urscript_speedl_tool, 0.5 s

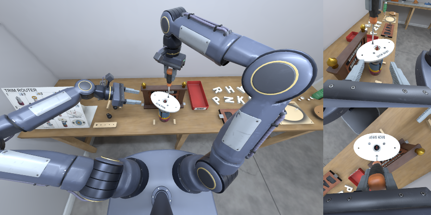R 41 360 422, 0 100 0, -85 0 53, 29. L -125 439 357, 86 47 21, 23 1 -97, 60. Base. Head -3 56. Camera 728, 0 83 55, 100 0 0

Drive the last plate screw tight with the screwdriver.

speedl(in_tool([-0.001, -0.002, 0.000, 0.00, -0.01, 1.20]), a=5) # right
rq_move(255) # right
speedl(in_tool([0.000, 0.000, 0.000, 0.00, 0.00, 0.00]), a=5) # left
rq_move(115) # left
set_base([0.000, 0.000, 0.000])
set_head([0.00, 0.00])
